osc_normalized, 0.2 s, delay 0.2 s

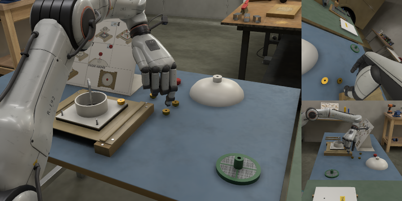R 686 36 78, -1 1 -100, -54 -84 0, 34, tips 22 28 176, 22 105 178, 9 62 105, -14 57 94, -30 55 85. Base. Camera -95 -347 526, 78 42 -47, 46 -89 -4

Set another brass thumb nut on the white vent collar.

[0.010, -0.002, -0.021, 0.000, 0.003, -0.005, 0.50, 0.000, 0.000, 0.000, 0.000, 0.000, 0.000, 0.000, 0.000, 0.000, 0.000, 0.000, 0.000, 0.000, 0.000, 0.000, 0.000, 0.000, 0.000]
